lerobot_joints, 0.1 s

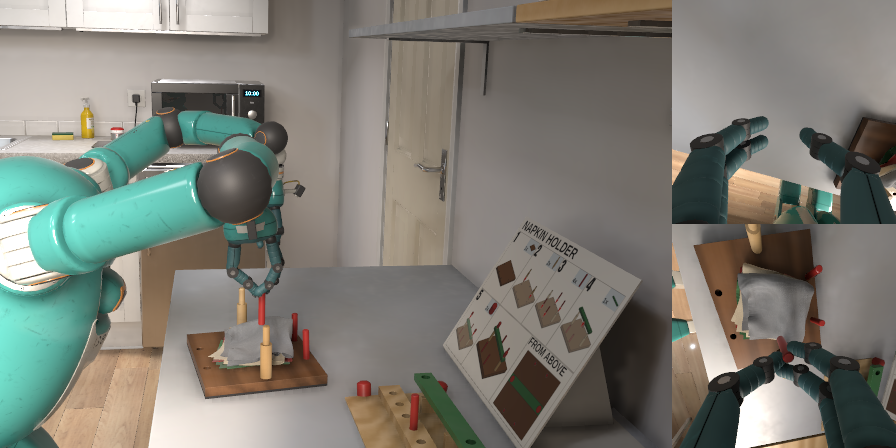R joints 131 64 -77 125 103 -86 91, 415 -84 161, 15 3 -99, 99 -2 14, 0, tips 0 -7 144, 12 11 147, -12 -3 142. L joints 128 90 -88 112 -72 89 -26, 471 290 145, -1 0 -100, 26 -97 0, 34, tips 0 26 146, 12 -25 147, -12 -25 146. Torso joints 358. Base. Camera 295 -1336 559, 19 96 -22, 98 -19 3
{"right_j1.pos": 131.4, "right_j2.pos": 64.0, "right_j3.pos": -76.7, "right_j4.pos": 125.2, "right_j5.pos": 103.2, "right_j6.pos": -86.0, "right_j7.pos": 91.4, "right_grip.pos": 0, "right_thumb_x.pos": 0.0, "right_thumb_y.pos": -7.0, "right_thumb_z.pos": 143.7, "right_index_x.pos": 11.5, "right_index_y.pos": 11.2, "right_index_z.pos": 146.7, "right_middle_x.pos": -11.5, "right_middle_y.pos": -2.6, "right_middle_z.pos": 141.6, "left_j1.pos": 128.3, "left_j2.pos": 89.7, "left_j3.pos": -88.3, "left_j4.pos": 112.0, "left_j5.pos": -72.2, "left_j6.pos": 88.8, "left_j7.pos": -25.9, "left_grip.pos": 27, "left_thumb_x.pos": 0.0, "left_thumb_y.pos": 26.0, "left_thumb_z.pos": 145.5, "left_index_x.pos": 11.5, "left_index_y.pos": -24.9, "left_index_z.pos": 146.7, "left_middle_x.pos": -11.5, "left_middle_y.pos": -25.0, "left_middle_z.pos": 146.3, "t1.pos": 358.5, "forward.pos": 0.0, "left.pos": 0.0, "turn_left.pos": 0.0}

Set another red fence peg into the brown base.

{"right_j1.pos": 134.4, "right_j2.pos": 58.3, "right_j3.pos": -76.4, "right_j4.pos": 128.7, "right_j5.pos": 104.7, "right_j6.pos": -84.8, "right_j7.pos": 101.0, "right_grip.pos": 0, "right_thumb_x.pos": 0.0, "right_thumb_y.pos": 16.0, "right_thumb_z.pos": 129.6, "right_index_x.pos": 11.5, "right_index_y.pos": -17.7, "right_index_z.pos": 130.8, "right_middle_x.pos": -11.5, "right_middle_y.pos": -14.4, "right_middle_z.pos": 134.4, "left_j1.pos": 128.2, "left_j2.pos": 89.7, "left_j3.pos": -88.3, "left_j4.pos": 112.0, "left_j5.pos": -72.3, "left_j6.pos": 88.7, "left_j7.pos": -25.9, "left_grip.pos": 27, "left_thumb_x.pos": 0.0, "left_thumb_y.pos": 26.3, "left_thumb_z.pos": 145.3, "left_index_x.pos": 11.5, "left_index_y.pos": -24.7, "left_index_z.pos": 146.8, "left_middle_x.pos": -11.5, "left_middle_y.pos": -25.2, "left_middle_z.pos": 146.2, "t1.pos": 358.5, "forward.pos": 0.0, "left.pos": 0.0, "turn_left.pos": 0.0}
